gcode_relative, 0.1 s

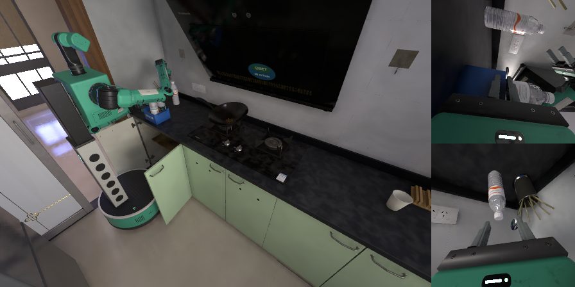R 758 113 1108, 48 38 -79, -61 79 1, 58. L 567 164 898, 79 -61 0, 0 0 100, 14. Base. Camera -283 -1352 1687, 59 51 -63, 63 -78 -3

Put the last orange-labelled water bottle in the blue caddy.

T1 G91 G1 X14.7 Y5.6 Z-0.6 A0.0 B0.0 C-0.9 S58.3
T2 G91 G1 X0.1 Y0.3 Z-0.1 A0.0 B0.0 C0.0 S0.0
